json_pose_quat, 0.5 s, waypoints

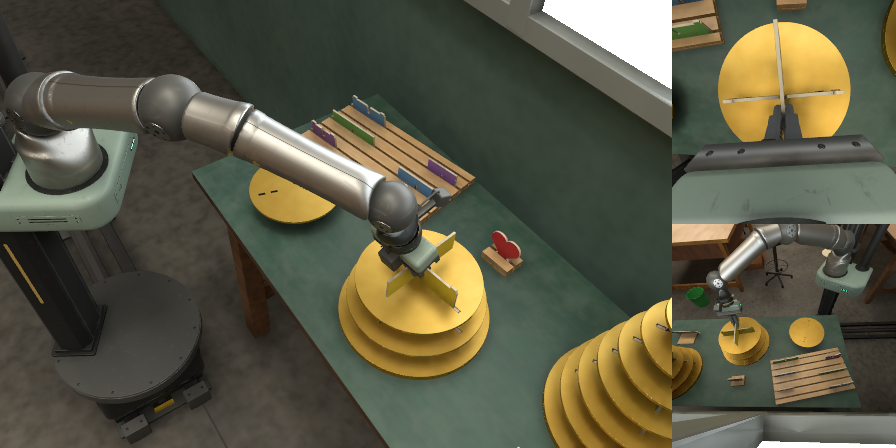R 725 -284 171, 26 20 -94, 63 -77 1, 4. Base. Camera 563 -940 1054, 2 65 -76, 100 -3 0
{"arm": {"position": [0.725, -0.284, 0.171], "rotation": [0.052, -0.928, -0.332, -0.160], "gripper": 0.004}, "base": [0.000, 0.000, 0.000]}

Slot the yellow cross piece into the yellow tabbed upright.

{"arm": {"position": [0.725, -0.284, 0.147], "rotation": [0.052, -0.928, -0.332, -0.158], "gripper": 0.000}}
